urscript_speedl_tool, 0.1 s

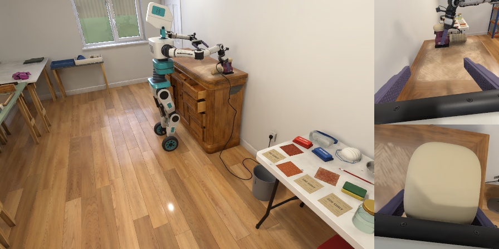R 391 692 2250, 34 93 15, 39 0 -92, 98. L 170 545 2698, 50 31 -81, -85 1 -52, 128. Base. Camera 1669, -2 52 86, 100 4 0

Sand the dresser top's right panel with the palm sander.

speedl(in_tool([-0.069, 0.002, -0.025, 0.00, 0.00, 0.00]), a=5) # right
rq_move(80) # right
speedl(in_tool([0.000, 0.000, 0.000, 0.00, 0.00, 0.00]), a=5) # left
rq_move(0) # left
set_base([0.000, 0.000, 0.00])
